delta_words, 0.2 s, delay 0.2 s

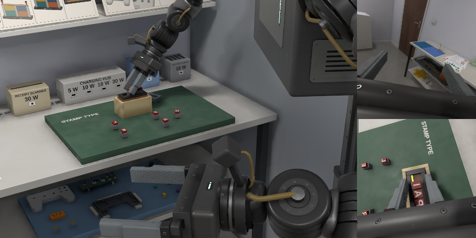R -168 618 1608, -55 76 -33, -51 0 86, 34. L -70 362 558, -97 7 21, 21 -1 98, 110. Camera 727, -1 41 91, 100 2 0

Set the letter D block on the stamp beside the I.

R right 20 up 26 near 6 cw 4 L right 0
